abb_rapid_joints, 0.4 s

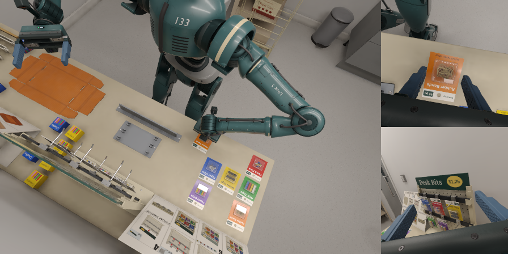R joints 83 76 -83 127 33 -1 -125, 483 -149 411, 65 76 1, 76 -65 1, 110. L joints 60 83 -101 137 68 -71 66, 195 298 45, -22 -3 -98, -15 99 0, 66. Torso joints 436. Base. Camera 542 391 878, -36 -19 -91, -63 77 9
T_ROB_R: MoveAbsJ [82.9,76.4,-82.6,127.0,33.3,-1.3,-124.8], vmax, fine, tool0;
T_ROB_R: g_MoveTo 109.9;
T_ROB_L: MoveAbsJ [60.2,83.1,-101.1,136.7,68.4,-71.1,65.5], vmax, fine, tool0;
T_ROB_L: g_MoveTo 65.5;
Set_torso [435.7];
Set_base [0.0,0.0,0.0];

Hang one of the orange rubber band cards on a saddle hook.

T_ROB_R: MoveAbsJ [82.8,76.4,-82.6,127.0,33.3,-1.3,-124.8], vmax, fine, tool0;
T_ROB_L: MoveAbsJ [62.3,79.5,-108.4,132.8,64.9,-67.2,67.6], vmax, fine, tool0;
T_ROB_L: g_MoveTo 57.5;
